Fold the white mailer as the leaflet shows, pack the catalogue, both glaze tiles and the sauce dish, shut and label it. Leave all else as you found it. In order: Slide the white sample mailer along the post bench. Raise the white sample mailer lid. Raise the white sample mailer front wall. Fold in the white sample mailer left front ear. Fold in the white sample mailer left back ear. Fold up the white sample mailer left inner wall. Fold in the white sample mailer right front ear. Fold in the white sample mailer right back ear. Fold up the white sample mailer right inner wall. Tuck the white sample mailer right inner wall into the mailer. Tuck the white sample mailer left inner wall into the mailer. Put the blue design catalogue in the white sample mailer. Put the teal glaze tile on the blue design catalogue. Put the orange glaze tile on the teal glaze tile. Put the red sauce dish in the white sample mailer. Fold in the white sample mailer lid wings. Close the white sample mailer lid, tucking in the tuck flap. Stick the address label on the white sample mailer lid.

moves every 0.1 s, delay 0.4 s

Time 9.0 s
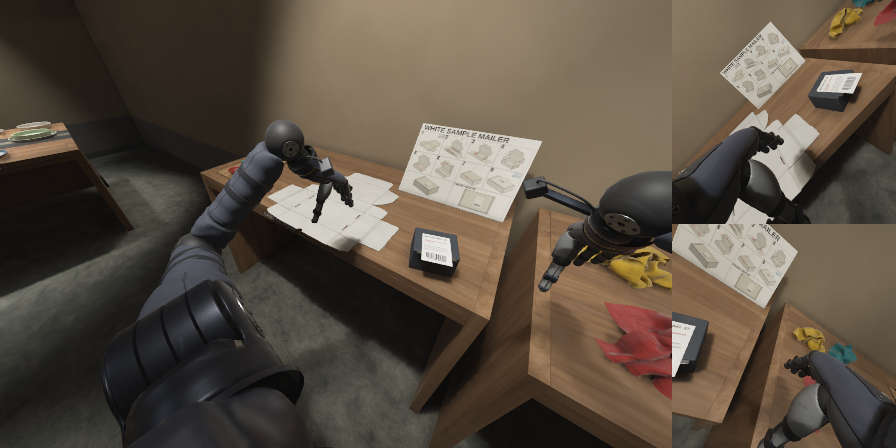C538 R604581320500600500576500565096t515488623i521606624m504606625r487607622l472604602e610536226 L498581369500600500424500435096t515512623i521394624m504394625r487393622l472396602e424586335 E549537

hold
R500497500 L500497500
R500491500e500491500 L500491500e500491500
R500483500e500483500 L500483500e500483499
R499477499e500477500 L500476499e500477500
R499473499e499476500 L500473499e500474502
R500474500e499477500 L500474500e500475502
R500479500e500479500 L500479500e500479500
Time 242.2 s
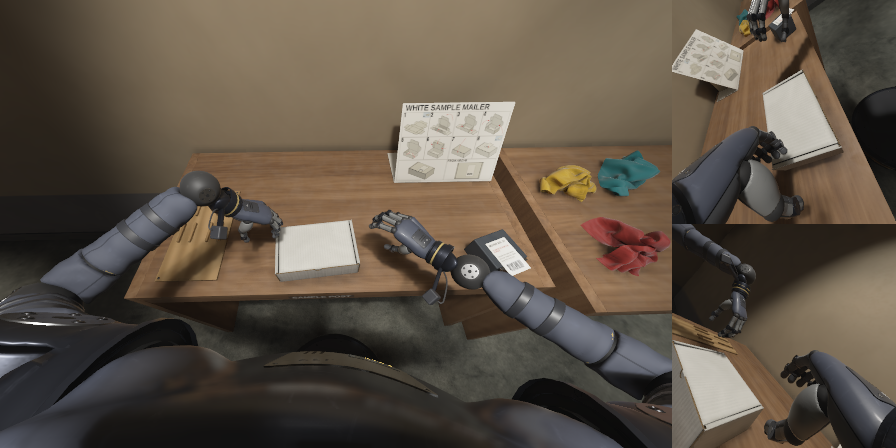C558 R530632324451575545446433551062t515508624i521585625m504585625r487586621l472588609e623595236 L445639328481598492409479464062t515492624i521415625m504414625r487414622l472412609e380594267 E508557

hold
R500500500
hold
hold
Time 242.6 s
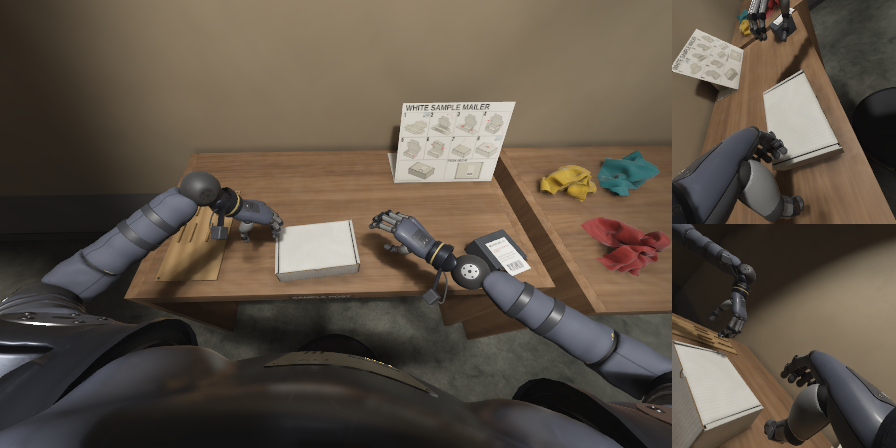C558 R530632324451575545446433551062t515508624i521585625m504585625r487586621l472588609e623595236 L445639328481598492409479464062t515492624i521415625m504414625r487414622l472412609e380594266 E508557

R508501498500502500500t500508500i500491500m500492500r500491500l500491500e512479510
R516502495t500512500i500488500m500488500r500488500l500488500e519468511
R519500493501502501500t500512500i500488500m500488500r500488500l500489500e516471504
R518501491501502501500t500510500i500488500m500488500r500488500l500489500e512479497
R519501492501502501500t500510500i500489500m500489500r500489500l500490500e510482495
R523502491501502501500t500509500i500495500m500495500r500495500l500495500e510481492
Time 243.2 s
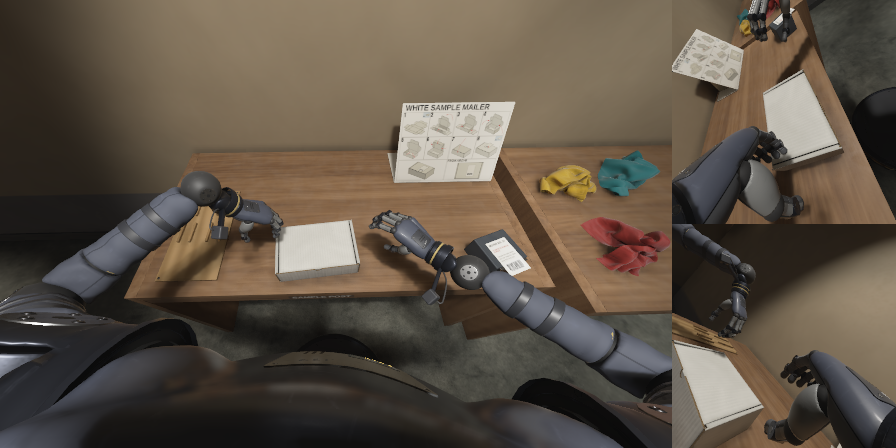C558 R531633324452575546446434552058t515510624i521583625m504584625r487584622l472585610e624593238 L445639328481598492409479464062t515492624i521415625m504414625r487414622l472412609e380594267 E508557

R536503487501504501500t500504500i500497500m500496500r500496500l500497500e512473486 L500500500
R549504482501506501500t500500499m500499500
R555505480502506501500t500505498i500495499m500497499
R555505479502506501500t500501500i500499500m500499500
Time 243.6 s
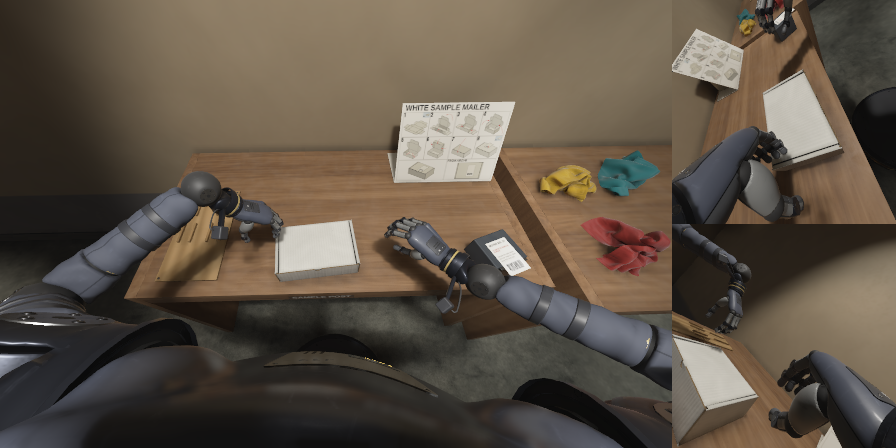C558 R540633320452574548448432552028t515524625i521567625m504567625r487568622l472569610e630582238 L445639328481598492409479464062t515492624i521415625m504414625r487414622l472412609e380594267 E508557

R554505479502506501500t500506499i500497499m500498499
R553505480502506501500t501510498i500496499m500498499
R553505481502506501500t500499500i500502500m500501500
R554504481502506501500t500496502
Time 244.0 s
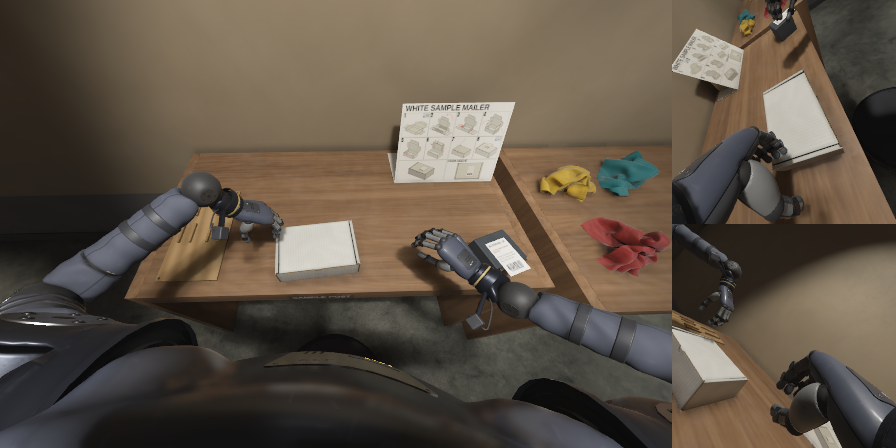C558 R559635314455572553453430554019t515529624i521563625m504564625r487564622l472566610e635570230 L445640328481598492409479464062t515492624i521415625m504414625r487414622l472412609e380594266 E508557

R555505480501507501500t499494502
R554505479501507502500
R554505480502506502500
R554505481502506501500
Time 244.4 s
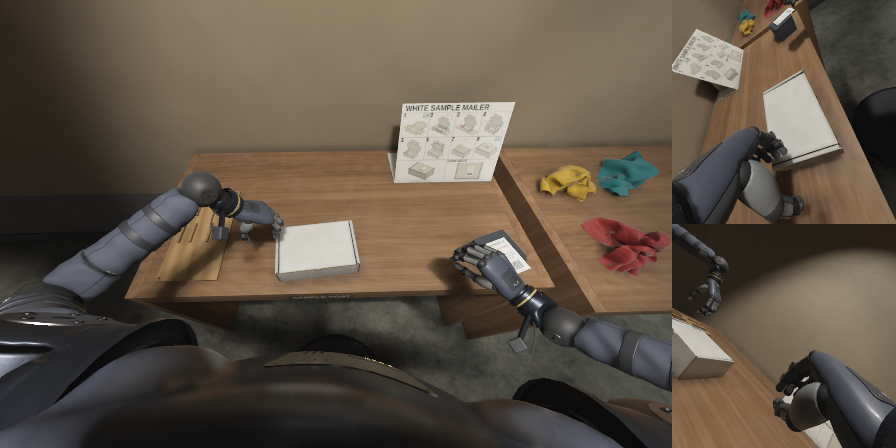C558 R582636305459569559460428556009t516536622i521560624m504562624r487564622l472566610e637560222 L446640328481598492409479464062t515492624i521415625m504414625r487414622l472412609e380594266 E508557

R553505480502506501500
R554505480502507501500
R554505481502507501500
R551506482502506501500
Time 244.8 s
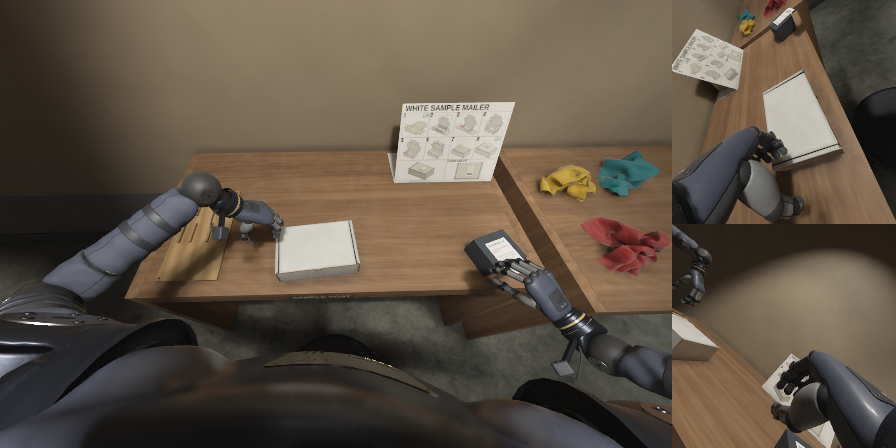C558 R606638297463567565467425558018t515531624i521564625m504564625r487564622l472566610e638555219 L445640328481598492409479464062t515492624i521415625m504414625r487414622l472412609e380594267 E508557

R546509487503506501500
R536515496504505501500
R521524509505504502500e492541515
R507532521506502503500
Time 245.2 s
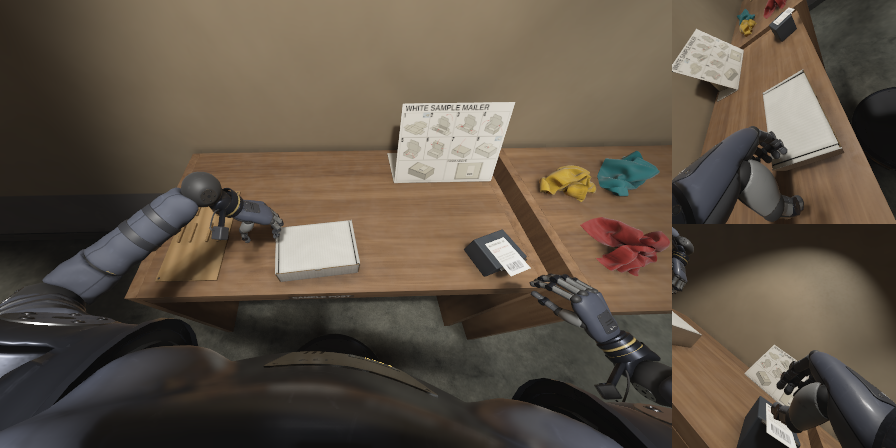C558 R629640288468564570474423558018t515531624i521564625m504564625r487564622l472566610e638556219 L445640328481598492409479464062t515492624i521415625m504414625r487414622l472412609e380594267 E508557

R495536530507501503500
R489536532507501502500
R491524522505501501500
R496509509
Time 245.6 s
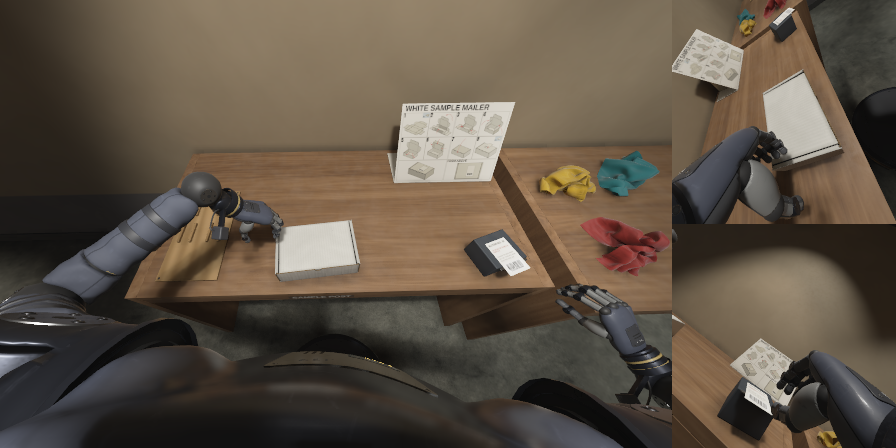C558 R645646286471559575479419556018t515531624i521564625m504564625r487564622l472566610e635569222 L445640328481598492409479464062t515492624i521415625m504414625r487414622l472412609e380594267 E508557

hold
hold
hold
hold
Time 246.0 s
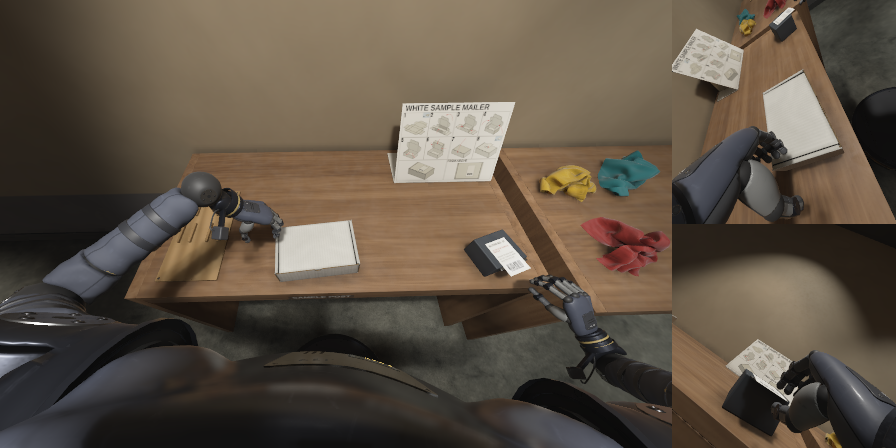C558 R642659297469551581483414548018t515531624i521564625m504564625r487564622l472566610e626591231 L445640328481598492409479464062t515492624i521415625m504414625r487414622l472412609e380594266 E508557

R498500506
R495500512
R494500515
R494500514
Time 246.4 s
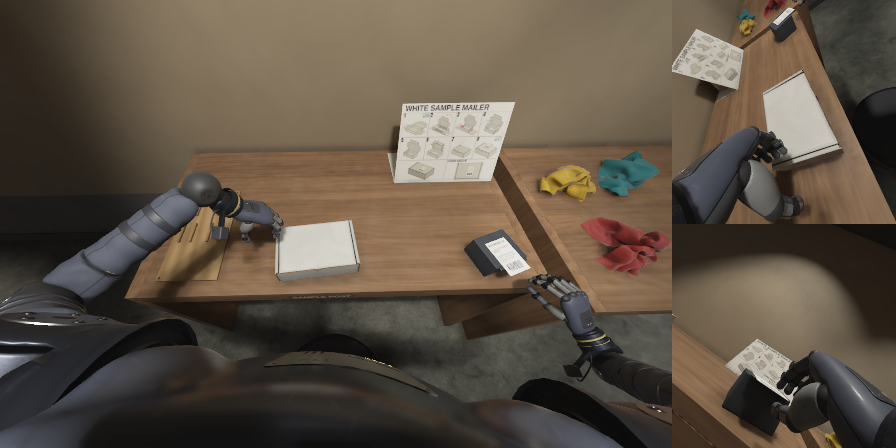C558 R642659298470551581483414548018t515531624i521564625m504564625r487564622l472566610e626592232 L445640328481598492409479464062t515492624i521415625m504414625r487414622l472412609e380594267 E508557

R495500514
R495500514
R495501514
R495500514
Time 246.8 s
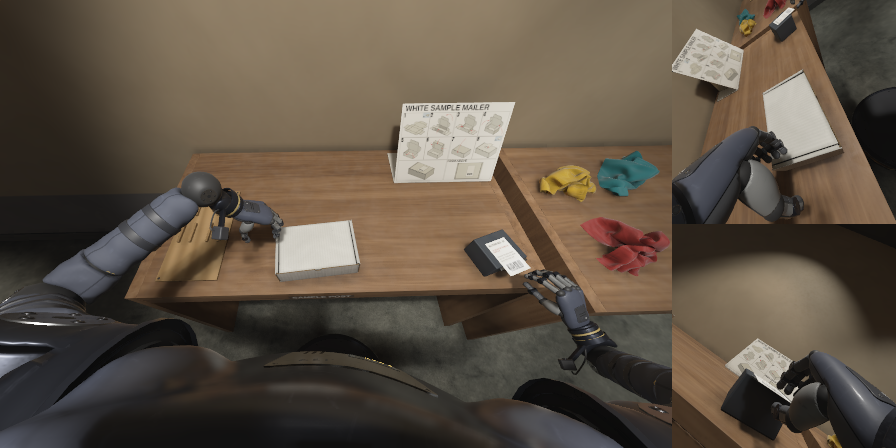C558 R641659302470551581483414548018t515531624i521564625m504564625r487564622l472566610e626591233 L445640328481598492409479464062t515492624i521415625m504414625r487414622l472412609e380594267 E508557

R497500509
hold
hold
hold
